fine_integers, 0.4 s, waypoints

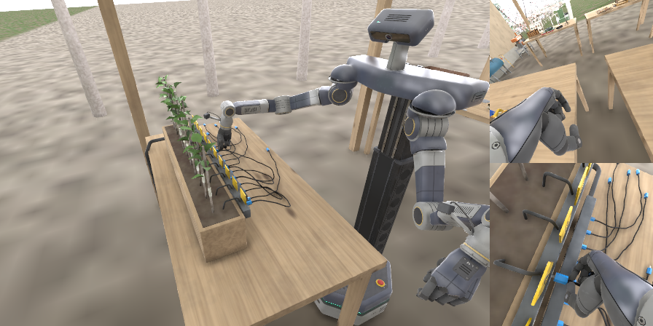R 627 -443 149, 32 49 -81, -12 -83 -55, 0, tips 17 37 106, 19 54 107, 6 43 73, -10 40 65, -21 39 58. L 424 540 222, 10 -28 -96, -94 -34 0, 15, tips 17 -26 107, 17 -68 107, 6 -44 74, -10 -40 66, -22 -39 60. Base. Camera 948 721 854, -31 -78 -55, -92 39 -5
62657,-44346,14898,-25450,2728,-3695,0,1700,3652,10583,1890,5414,10706,619,4326,7275,-1002,4008,6458,-2124,3904,5814,42423,53958,22228,24154,-16939,3648,1543,1727,-2551,10675,1733,-6830,10739,645,-4358,7393,-962,-4022,6558,-2151,-3919,5950,0,0,0

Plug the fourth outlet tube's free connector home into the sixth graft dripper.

63917,-44133,15540,-25447,2718,-3715,33,1779,4073,10435,1986,5011,10527,640,4341,6748,-983,4009,6019,-2054,4023,5398,42404,53959,22234,24148,-16934,3649,1524,1727,-2546,10674,1735,-6836,10735,646,-4365,7383,-962,-4013,6513,-2129,-3882,5928,-17,2,-8
